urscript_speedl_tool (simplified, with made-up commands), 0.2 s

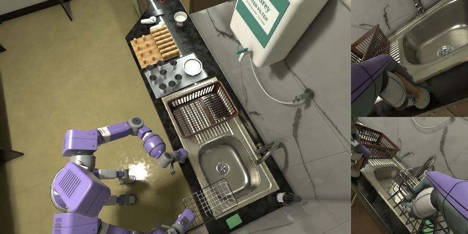R 38 1229 -76, 16 98 15, 69 -22 69, 0, tips 20 49 121, 27 54 127, 5 40 119, -10 44 55. L 11 1387 234, 0 100 0, -85 0 -53, 15, tips 15 -32 124, 24 -63 126, 7 -62 125, -10 -40 61. Base. Camera 2293, -2 94 35, 100 2 0

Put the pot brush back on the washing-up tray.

right: speedl(in_tool([0.000, 0.000, 0.000, 0.00, 0.00, 0.00]), a=5)
right: rq_move(255)
right: set_thumb([0.004, 0.007, -0.003])
right: set_index([-0.002, -0.011, -0.006])
right: set_middle([0.000, 0.000, 0.000])
right: set_ring([0.000, 0.000, 0.000])
left: speedl(in_tool([0.000, 0.001, -0.151, 0.00, 0.00, 0.00]), a=5)
left: rq_move(254)
left: set_thumb([0.000, -0.014, -0.005])
left: set_index([0.001, 0.008, -0.003])
left: set_middle([-0.005, 0.014, -0.006])
left: set_ring([0.000, -0.005, -0.003])
set_base([0.000, 0.000, 0.00])
